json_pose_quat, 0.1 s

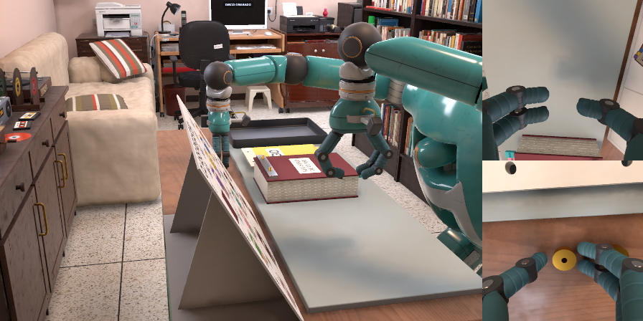R 638 -238 16, 0 -1 -100, 10 99 -1, 34, tips 0 -26 145, 12 25 146, -12 25 146. L 509 248 147, -1 0 -100, 100 -9 -1, 27, tips 0 23 129, 12 -21 130, -12 -21 130. Base. Camera 932 1011 488, -26 -90 -34, -96 27 0
{"right": {"position": [0.638, -0.238, 0.016], "rotation": [0.002, 0.051, 0.999, -0.005], "gripper": 0.034, "thumb": [0.000, -0.026, 0.145], "index": [0.012, 0.025, 0.146], "middle": [-0.012, 0.025, 0.146]}, "left": {"position": [0.509, 0.248, 0.147], "rotation": [0.005, -0.739, -0.674, 0.003], "gripper": 0.027, "thumb": [0.000, 0.023, 0.129], "index": [0.012, -0.021, 0.130], "middle": [-0.012, -0.021, 0.130]}, "base": [0.000, 0.000, 0.000]}

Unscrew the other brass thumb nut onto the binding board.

{"right": {"position": [0.638, -0.238, 0.022], "gripper": 0.038, "thumb": [0.000, -0.027, 0.145], "index": [0.012, 0.025, 0.147], "middle": [-0.012, 0.030, 0.147]}, "left": {"position": [0.511, 0.241, 0.146], "gripper": 0.028, "index": [0.012, -0.022, 0.131], "middle": [-0.012, -0.022, 0.131]}}
